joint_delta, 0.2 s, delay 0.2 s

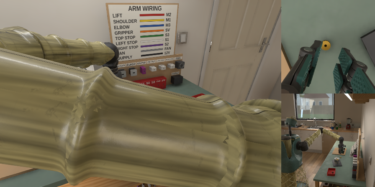R joints 109 6 -88 114 -106 79 -5, 361 -743 925, 0 1 -100, -92 40 0, 32. Torso joints 526. Camera 365 -162 1263, -20 -86 -47, -97 24 -3

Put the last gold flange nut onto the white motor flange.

R487502525503527482498500
